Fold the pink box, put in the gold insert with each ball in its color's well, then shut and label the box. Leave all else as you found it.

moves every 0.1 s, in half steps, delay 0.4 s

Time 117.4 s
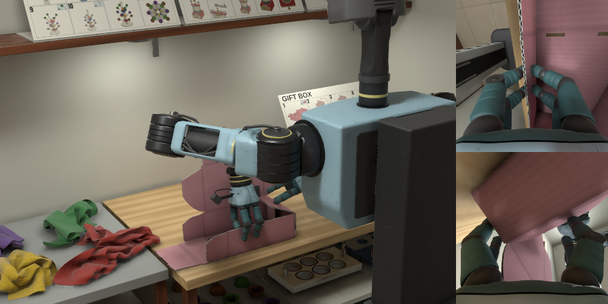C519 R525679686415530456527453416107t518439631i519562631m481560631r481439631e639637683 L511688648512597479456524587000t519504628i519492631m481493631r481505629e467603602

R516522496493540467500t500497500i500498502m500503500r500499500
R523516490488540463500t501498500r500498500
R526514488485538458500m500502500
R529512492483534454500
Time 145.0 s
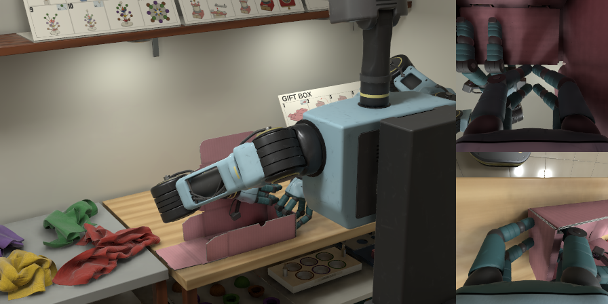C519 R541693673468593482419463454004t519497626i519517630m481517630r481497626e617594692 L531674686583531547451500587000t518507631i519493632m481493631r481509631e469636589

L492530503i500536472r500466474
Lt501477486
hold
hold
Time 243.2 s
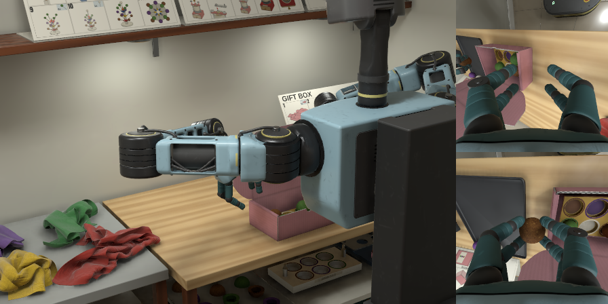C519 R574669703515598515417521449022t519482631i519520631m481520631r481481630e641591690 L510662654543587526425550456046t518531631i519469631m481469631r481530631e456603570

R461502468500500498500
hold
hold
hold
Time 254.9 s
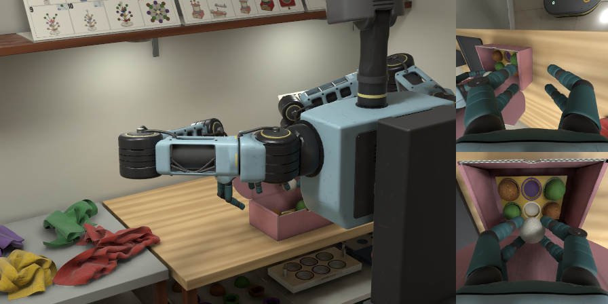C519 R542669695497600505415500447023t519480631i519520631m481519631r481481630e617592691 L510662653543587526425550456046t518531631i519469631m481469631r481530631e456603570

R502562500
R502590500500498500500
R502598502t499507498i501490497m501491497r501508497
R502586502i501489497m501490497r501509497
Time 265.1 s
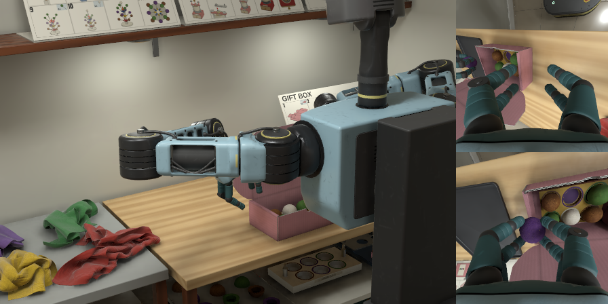C519 R566669697500599512408505460022t519482631i519520631m481520631r481481630e641596691 L510662654543587526425550456046t518531631i519469631m481469631r481530631e456603570

hold
hold
R502500498
hold
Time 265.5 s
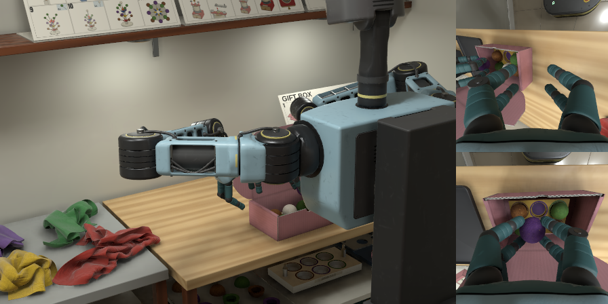C519 R552669687500600503414502450022t519482631i519520631m481520631r481481630e625598693 L510662653543587526425550456046t518531631i519469631m481469631r481530631e456603570

R500516500
R498544500
R498574500
R500594500500500500500e480536501
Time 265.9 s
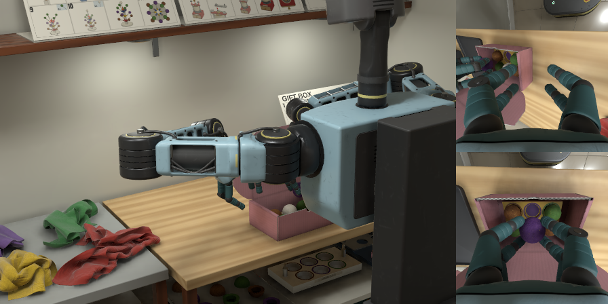C519 R549669684500600501415500447022t519482631i519520631m481520631r481481630e623598693 L510661653543587526425550456046t518531631i519469631m481469631r481530631e456603570

R502594500
R502578500
R502554500t500504499i500493498m500494498r500505498
Rt501500500i500501500m500499500r500499500
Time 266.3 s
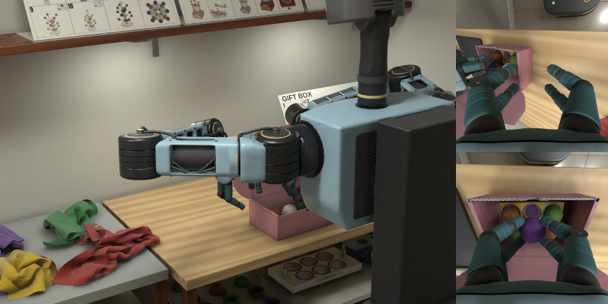C519 R548675684500600501415500447022t519482631i519520631m481520631r481481630e622601693 L510662653543587526425550456046t518531631i519469631m481469631r481530631e456603570

R504512497t500498500i500502500m500502500r500498500
Rt500496500i500504500m500504500r500496500
Rt499494500i500505500m500506500r500494500
Rt499494500m500505500r500496500
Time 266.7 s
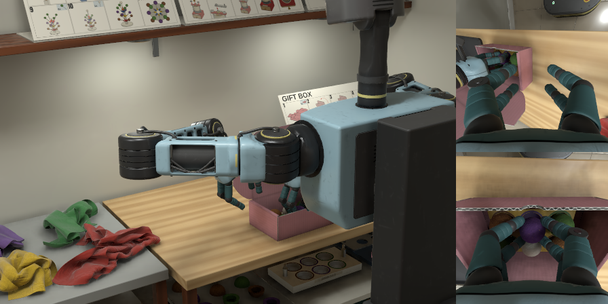C519 R548689685501600500415501447023t519481631i519520631m481520631r481481630e619606693 L510662653543587526425550456046t518531631i519469631m481469631r481530631e456603570

Rt499497500i500502500m500503500
Rm500501500r500499501
hold
hold
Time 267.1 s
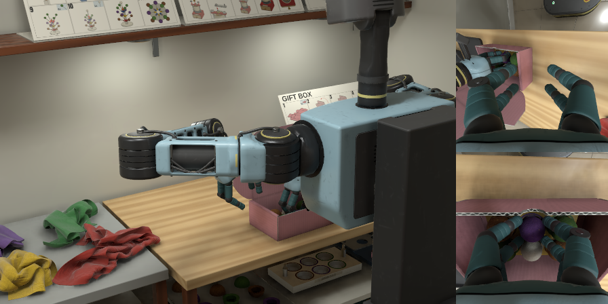C519 R548690685500600501415500447031t519477631i519524631m481524631r481477630e619607693 L510662653543587526425550456046t518531631i519469631m481469631r481530631e456603570

hold
hold
R502500502
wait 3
R502464498 L512478510502522512500t500495500i500504501m500505500r500495500
R502430498 L522456523506542523500
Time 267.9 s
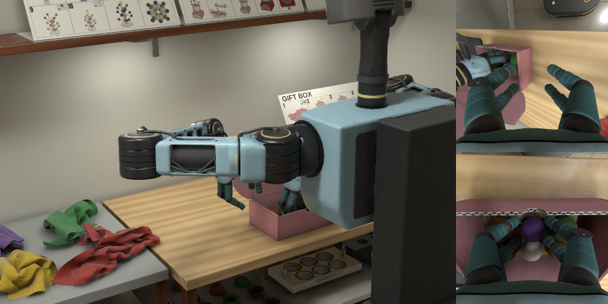C519 R548690685500600501415500447036t518474631i519526631m481526631r481474631e619607693 L510662653543587526425550456046t518531631i519469631m481469631r481530631e456603570

R502402498 L531438534507560533500t500495500i500505500m500505500
R510400502498500500500t500504500i500496500m500496500r500504500 L536434535508564537500t500496499i500505499m500505499r500495499
R543426516495500505500t500508498i500489497m500489497r500512497 L536432537510566539500t500490497i500514496m500514496r500486496
R580460534491500509500t500503500i500496500m500496500r500503500 L534434535510566539500t501500500i500501500m500501500r500499500
R610486546490500516500t500508498i500488497m500488497r500513496 L536432535510566539500t500503501m500497501r500503501
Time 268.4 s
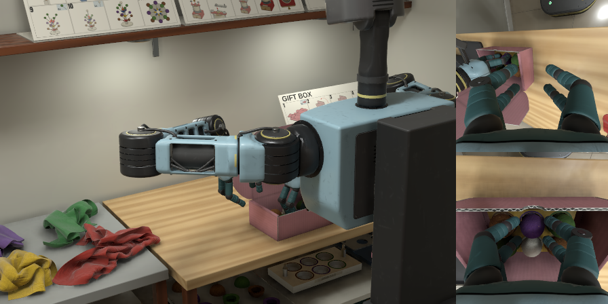C519 R548686685500600501415500447036t518474631i519526631m481526631r481474631e620605693 L511659655541588523420547463040t518528631i519472631m481472631r481528631e456602573

R619502551490502516500t500499501i500502501m500502501r500497501 L538434535510566539500
R601522541492502513500t500498501 L538432535510566539500
R573542529493502509500e572518481 L533434533510566537500
R541560516m500503501e533520489 L531434534510566537500
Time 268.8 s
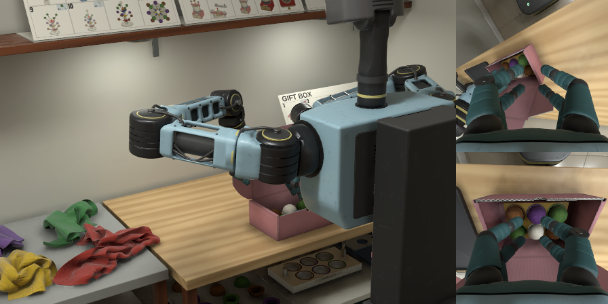C519 R553673687498600499415497447024t518479630i519520630m481520630r481481630e629600693 L516649661528595515404529498024t519521630i519481629m481481629r481519629e460595587

R517564506t500505500i500496500m500496500r500505500e502516500 L529436534510566537500
R504548499m500496500r500505500e490512503 L532436536510566539500
R500526498t500506500i500495500m500496500r500505500e492506503 L532436540510564539500
Rt500505500i500496500m500496500r500505500e496502503 L535442557510560537500
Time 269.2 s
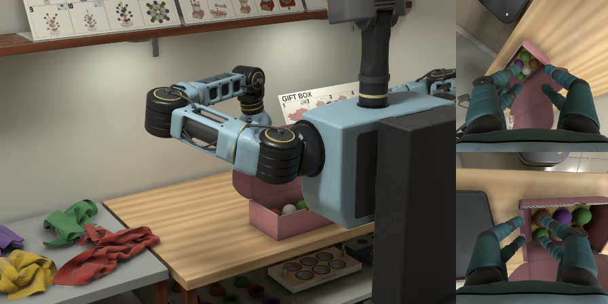C519 R570676694489599494416487448025t518479631i519521631m481520631r481480631e649603689 L521638667512599512407507535033t518525631i519476631m481475631r481524631e468587599

Rt500505500i500496500m500496500r500505500 L534454578509554531500
Rt500506500i500496500m500496500r500505500 L529478599507538521500
Rt500501500i500496500m500496500r500505500 L520500608506522513500
R500502498i500496500m500496500r500505500 L510528596
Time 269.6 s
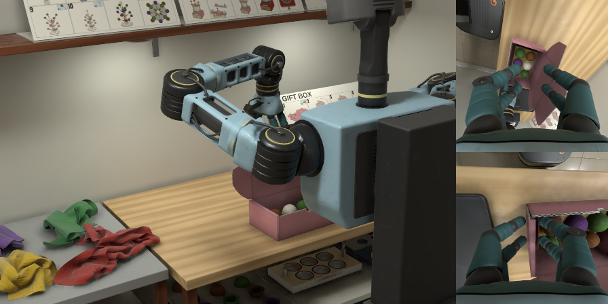C519 R572684695488599493415486448017t518484631i519517631m481517631r481483631e650605689 L526628673496599515427487567033t518525631i519475631m481475631r481525631e477580608

R499506496i500501500m500498500r500501500 L501546575
R499508496t500512495i500486494m500486494r500515493 L495562547
Rt500522489i500471483m500472483r500529482 L490566530t500495500i500505500m500505500r500496500
Rt500527483i500463473m500463473r500538471 L492552513502500500500
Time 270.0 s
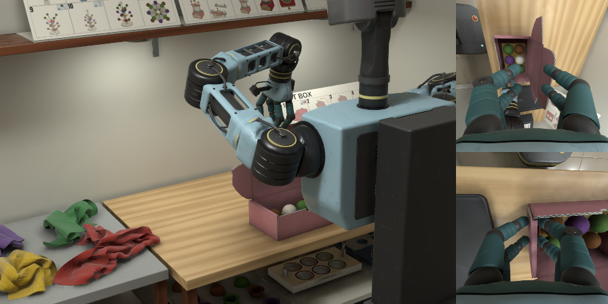C519 R572685696488599493415486448008t518488632i519513631m481513631r481488631e650605689 L531623688487597520448476582033t518525631i519475631m481475631r481525631e490578617

Rr500537473 Lt500495500m500505500r500496500
Rt500525485i500464474r500536473 Lt500495500i500504500m500505500r500496500
Lt500495500i500504500m500505500r500496500
Lt500495500i500504500m500505500r500496500
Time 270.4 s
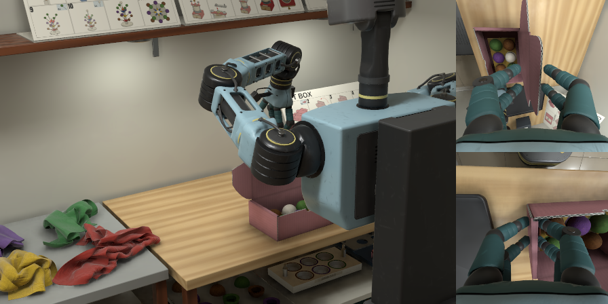C519 R572685696488599493415486448004t518490631i519511630m481511631r481490631e650605689 L531629698486597521450475583033t518525631i519476631m481475631r481524631e496583623

Lt500495500i500504500m500505500r500496500
Lt500495500i500504500m500505500r500496500
Lt500495500i500504500m500505500r500496500
Lt500495500i500504500m500505500r500496500
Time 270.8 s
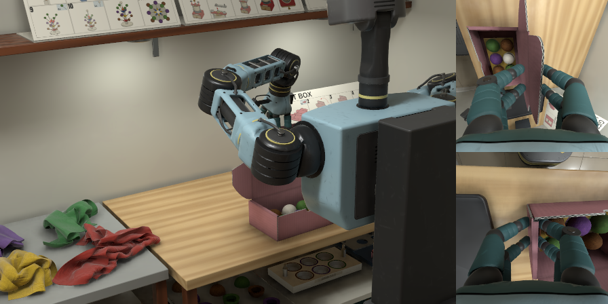C519 R572686696488599493415487448003t518491630i519510630m481511630r481492630e650605689 L530635699486597522450474582019t518517631i519482631m481482631r481519631e496584623

Lt500495500i500504500m500505500r500496500
Lt500495500i500504500m500505500r500496500
Lt500499500i500504500m500501500r500496500
Lt500500499i500504500m500500499r500496500
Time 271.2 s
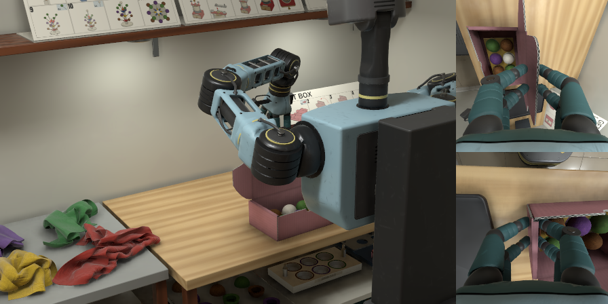C519 R572686696488599493415487448003t518491630i519510630m481511630r481492630e650605689 L530635699486597522450474582009t518511631i519486631m481488631r481514631e496584623

Li500502500m500500499r500496500
Lt500497499m500503499r500499499
Lt500487494i500516492m500518492r500485492
Lt500478488i500530481m500531481r500471481
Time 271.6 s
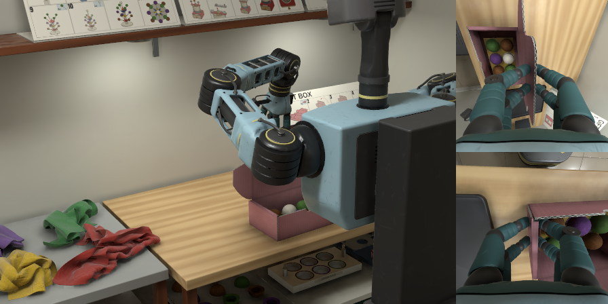C519 R572686696488599493415487448003t518491630i519510630m481511630r481492630e650605689 L530635699486597522450474582001t518508632i519491631m481491632r481510631e496584623

Lt500473482i500537470m500537471r500464472
Lt500474483i500536472m500536472r500465473
hold
hold
hold
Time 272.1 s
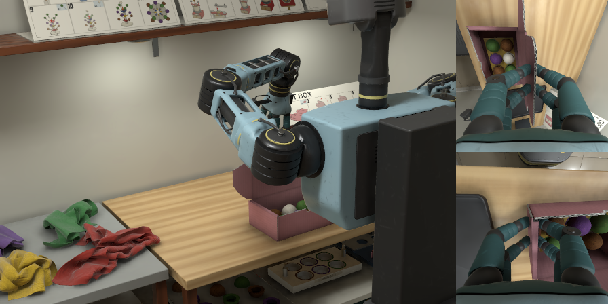C519 R572686696488599493415487448003t518491630i519510630m481511630r481492630e650605689 L530635699486597522450474582000t518507631i519493631m481493630r481507630e496584623

hold
L497496496
hold
Rt500524486i500464473m500464473r500535474
L497496496
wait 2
L499498496515500508500
L500502498529500518500
L500504498542500526500
L500506498547500527500e485472484
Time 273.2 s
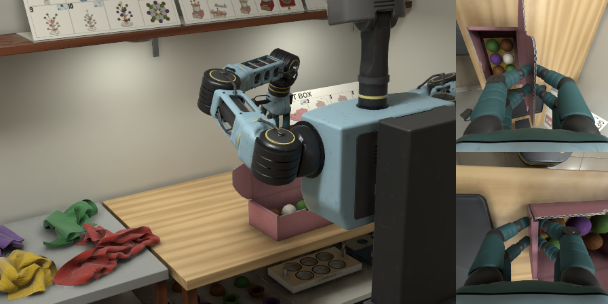C519 R572686696488599493416487448003t518491630i519510630m481511630r481492630e650605689 L530635699486597522450474583000t518506630i519494630m481494630r481507630e495584623

L498510498547500527500
L498516498547500527500
L498524498547500529500i500534474m500534474r500464472
L496534501547500529500
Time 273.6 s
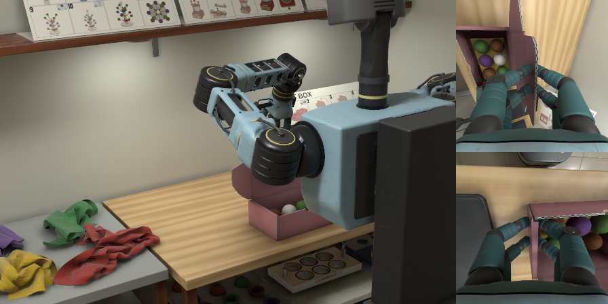C519 R572686696488599493416487448003t518491630i519510630m481511630r481492630e650605689 L530635700479592533452461579000t518506630i519494630m481494630r481507630e493583621

L493550505542500526500i500533475m500533476r500463471
L490562512536500523500
L488568514527500516500
L488562514
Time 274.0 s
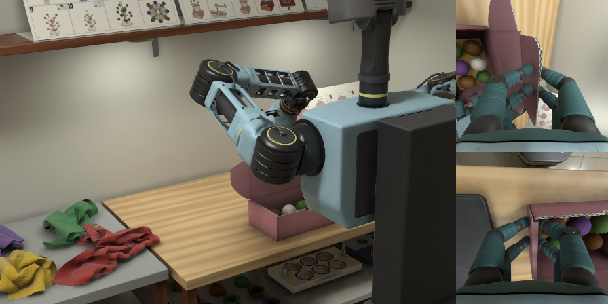C519 R572686696488599493415487448003t518491630i519510630m481511630r481492630e649604689 L529636700464573558462432563000t518508631i519495629m481495629r481508631e492579619

L496526503498498500500i500534474m500535474r500465473
L504486487482498491500t500476485i500535472m500536473r500466474
L512454474471498482500e485472482
L516442469469500480500t500482490i500529480m500529480r500474482e483468478
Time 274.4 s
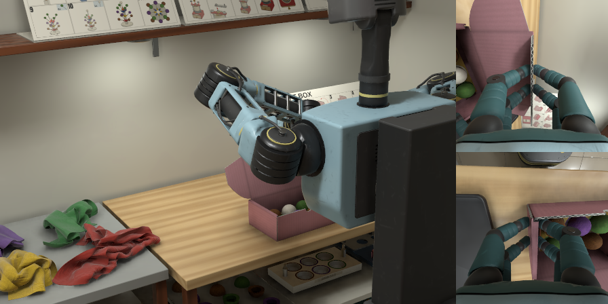C519 R572686696488599493415487448003t518491630i519510630m481511630r481492630e649604689 L528644702457556571471417548000t518506630i519494630m481494630r481506629e495581622

L511454476476500486500t500494497i500511495m500511495r500490495e489474483
Lt500501500i500499500m500499500r500501500
Lt500503500i500497500m500497500r500503500
L499496496498500498500t500504500i500495500m500495500r500504500
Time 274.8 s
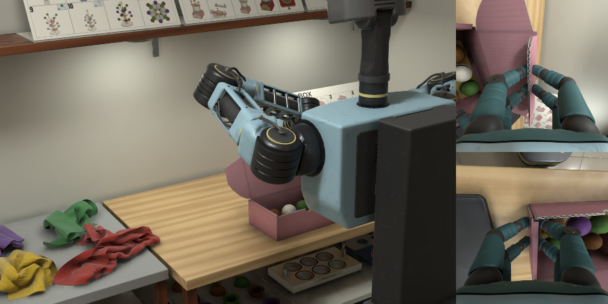C519 R572686696488599493415487448003t518491630i519510630m481511630r481492630e649604689 L529643701459563566467422554000t518505629i519493631m481493631r481505629e495581622

Lt500515500i500485500m500484500r500515500
Lt500514501m500486500r500514501
Li500491500m500491500r500510501
hold
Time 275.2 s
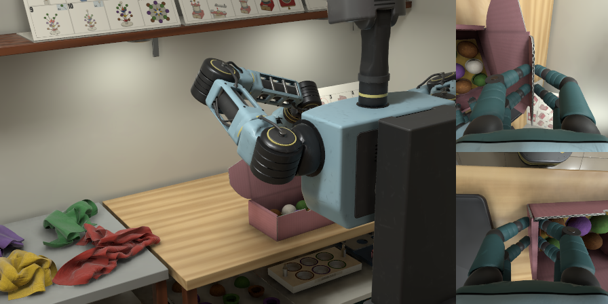C519 R572686696488599493415487448003t518491630i519510630m481511630r481492630e649604689 L530638699462570560463429560002t518509630i519490631m481490631r481509630e493578620

hold
hold
hold
hold
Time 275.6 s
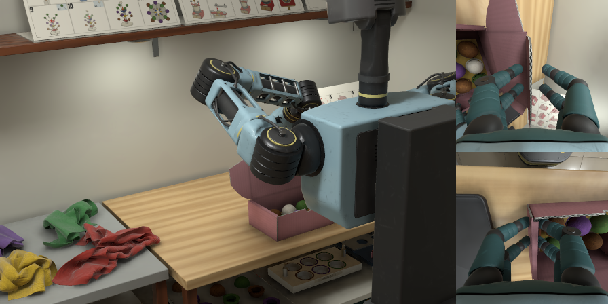C519 R572686696488599493415487448003t518491630i519510630m481510630r481492630e649604689 L530638699463571560463429560029t518523631i519477631m481477631r481522631e493578620

hold
L501496494
L509478478
L512460460499504496500t500506500i500493500m500494500r500507500
Ri500463472r500535475 L484464450496516486500t500508500i500492500m500492500r500509500
L448480449494530477500i500493500
L411506459493540467500
L390522466490546463500
L383532473490550461500e382564372
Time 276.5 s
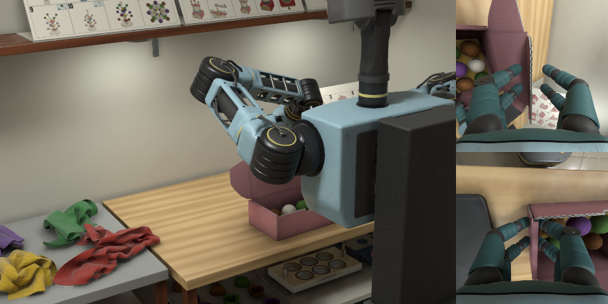C519 R572686696488599493415487448003t518491630i519510630m481511630r481492630e650604689 L531637697463571560463429560030t518523631i519477631m481477631r481522631e493576619

L381536476490550461500
L381536476492550461500
L381536478492548461500
L382540483494546460500
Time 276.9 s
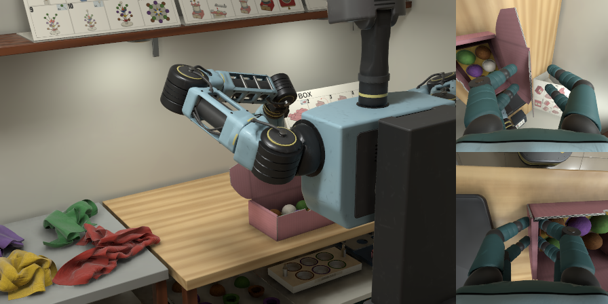C519 R572686695488599493415487448003t518491630i519510630m481510630r481491630e650604689 L521635690486577562465437570045t518531631i519470631m481470631r481531631e474579604

L387546491494544462500
L406560508497538468500
L427574525498530476500
L454588543500518486500
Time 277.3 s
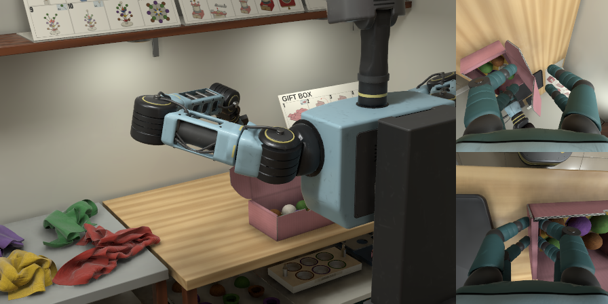C519 R572686695488599493415487448003t518491630i519510630m481510630r481491630e650604689 L503641686520580556474449582045t518531631i519469631m481469631r481531631e460591585

L474590553
L488566540
Rt501523487m500463472 L497536523
hold
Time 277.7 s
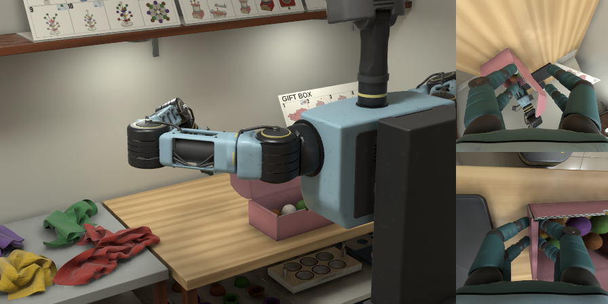C519 R572686695489599494415487448003t518491630i519510630m481510630r481491630e650604689 L487650686547575547484455588045t518531631i519469631m481469631r481531631e459603584

hold
hold
hold
hold
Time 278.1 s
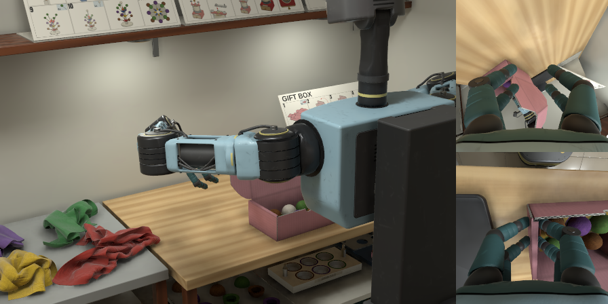C519 R572686695488599493415487448003t518491630i519510630m481510630r481491630e650604689 L483662693551574545486456589045t518531631i519469631m481469631r481531631e462610593

hold
L502500500
hold
hold
hold
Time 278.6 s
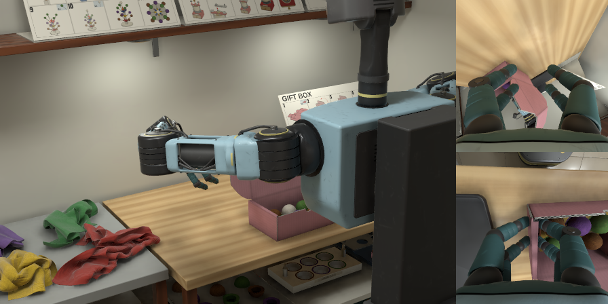C519 R572686695488599493415487448003t519491630i519510630m481510630r481491630e650604689 L484662694550574545486456588045t518531631i519469631m481469631r481531631e462610593

hold
L531498507
L557498514
L573494503
L566492484500498500500
L555488463
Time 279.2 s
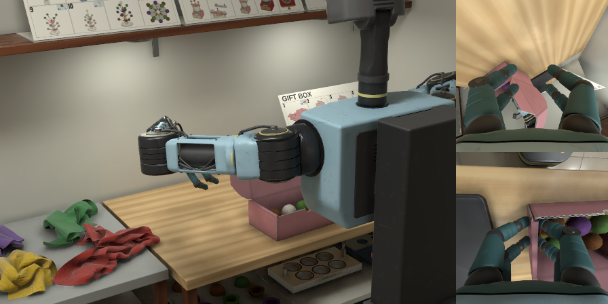C519 R572686695488599493415487448003t519491630i519510630m481510630r481491630e650604689 L484662694550574545486456588045t518531631i519469631m481469631r481531631e463610593

L547490452
L545494449e485486470
L549500452e488486472
L555502459m500499500
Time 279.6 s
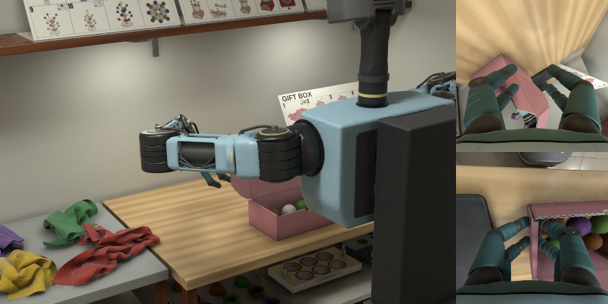C519 R572686695488599493415487448003t519491630i519510630m481510630r481491630e650604689 L494662694550574545485456588045t518531631i519469631m481469631r481531631e463609594

L558504471
Rt500524487r500534476 L561502491
L562498509
L562496525
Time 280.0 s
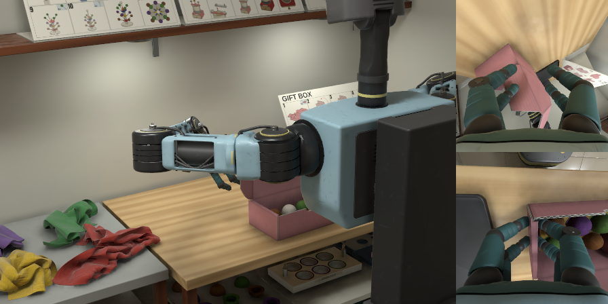C519 R572686695489599493416487448003t519491630i519510630m481510630r481492630e650604689 L502661687550574546485456588045t518531631i519469631m481469631r481531631e460606588

L558494534
L553494543
L545496542
L517494518
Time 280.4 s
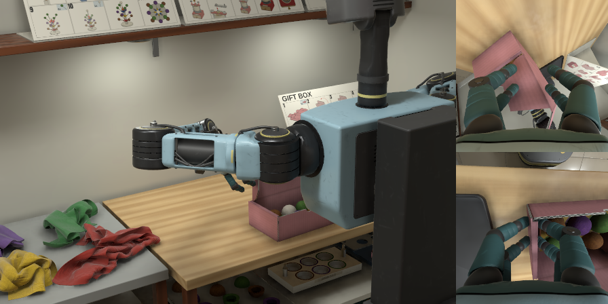C519 R572686695489599493416487448003t519491630i519510630m481510630r481491630e650605689 L511661686550574545485456588045t518531631i519469631m481469631r481531631e460605588

Rt500518491i500470481m500470481r500527484 L486492488
R500500498t500506498i500489495m500489495r500510496 L457488470
R500498500t500499500i500501500m500501500r500499500 L443486468
R500496500500498500500t500497500i500503500m500503500r500497500 L436486475m500502500
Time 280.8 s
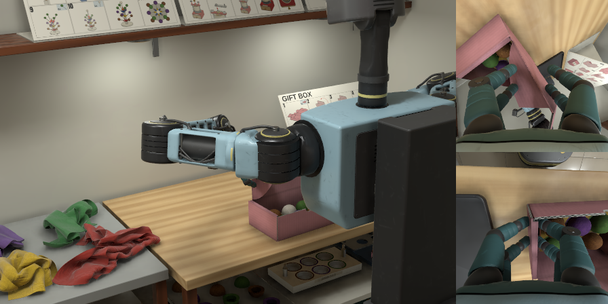C519 R572686695489599493416487448003t519491630i519510630m481510630r481491630e650605689 L519661692550574545485456589045t518531631i519469631m481468631r481531631e464605596

R500496500t500495500i500504500m500505500r500495500 L434486480m500503500
R500494502t500488500i500511500m500512500r500487500 L428492468498496498500
R502490502t500492500i500507500m500507500r500492500 L426496453493490497500t500495500i500505500m500505500r500495500
R508470501t500485500i500515500m500515500r500484500 L443500446487478492500m500505500e482490446
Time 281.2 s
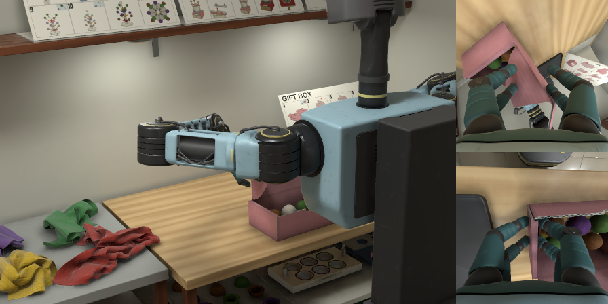C519 R572685695489599493415487448006t519489631i519512630m481512630r481489631e650605689 L513659689550574545485456588045t518531631i519469631m481467631r481532631e462604593

R514448502m500510500 L468502448478466487500t500495500i500505500m500505500r500495500
R519432503r500491500 L493506456471454484500t500495500i500505500m500505500r500495500
R523430507500496502500i500504500 L509508464465446481500i500504500m500505500r500495500
R519444517507478509500 L516508469462440479500i500504499m500505499
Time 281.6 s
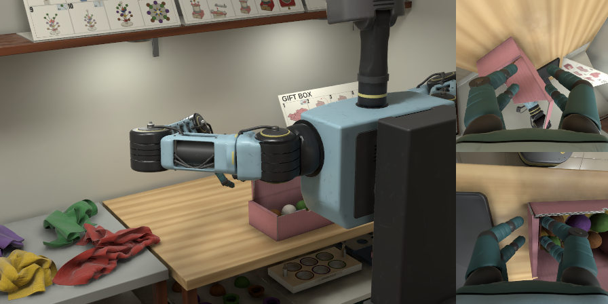C519 R572684696489599493416487447025t519479631i519521631m481521631r481480631e650604689 L501658684549574546482458589041t518529631i519471631m481471631r481530631e459605585

R514464528515458516500 L520508471462438477500t500490497i500516495m500516495r500485496
R510478537521442521500 L522508470462438477500t500497500i500505499m500505499r500495499
R508484541524434523500 L524508470462438477500t500502501i500497501m500497501r500502501
R509486543526432524500 L524508472460438478500
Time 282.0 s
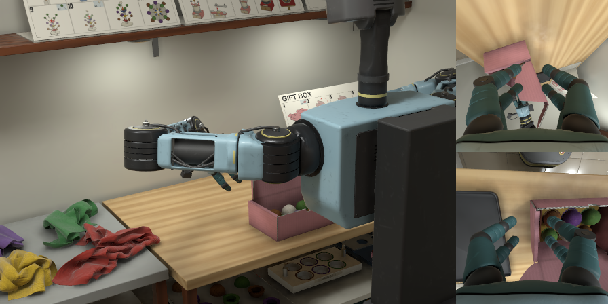C519 R575674697488599493417486447045t519469631i519531631m481530631r481469631e654601687 L499659677544577546456474586030t518523631i519477631m481477631r481524631e457602578

R509486543526432524500 L524508472460438478500e506472513
R509486543526432524500 L524508472460438478500
R509488543526432524500 L524508472462438477500
R509488543526432524500 L524508472462438477500
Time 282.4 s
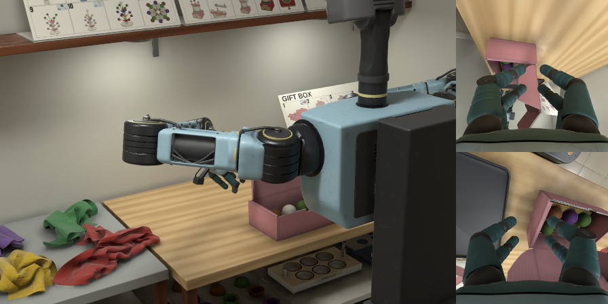C519 R576670703478597499439485422046t519469631i519531631m481531631r481469631e660601684 L503660672539581543427499568023t518520631i519481630m481482630r481519630e457599577

R509488545526432526500 L522508472462438477500
R509486545526432526500 L522508472460438478500
R507486545526432526500 L522508472460438478500
R507486544528432526500 L524510470460438478500
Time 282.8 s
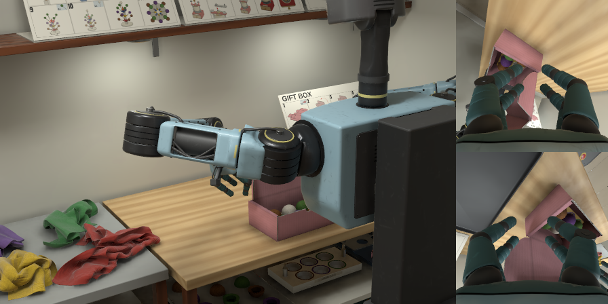C519 R577668710464593501475491404046t519469631i519531631m481531631r481469631e665603680 L506662668535586538409521537028t518522631i519478631m481478631r481522631e458594579

R507486544528432526500 L522510470462438477500
R507486544526432526500 L522508470462438477500
R507486545526432524500 L525510476463440481500
R505486546526432526500e467506523 L543520502466456501500e529472568
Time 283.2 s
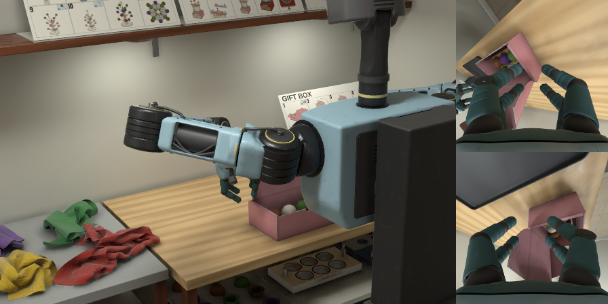C519 R578666718452587497513504401046t519469631i519531631m481531631r481469631e668604678 L510663663534589531407536498028t518522631i519478631m481478631r481522631e459592580

R502488550526432526500 L563534527469476521500
R491488560526434524500 L576546547473492534500
R477490572526438522500 L575554551475498538500
R451492580519454517500 L556558538484500529500
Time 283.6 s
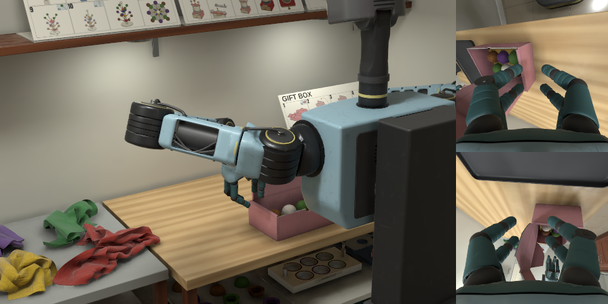C519 R579664725442581488547522415046t519469631i519531631m481531631r481469631e667606680 L514665659535591524419542459028t518522631i519478631m481478631r481522631e459591582

R433494579512474510500 L534560521491500518500
R441496553507490505500 L513560506
R461496526 L502556500t500495500i500504500m500505500r500495500
L501540496
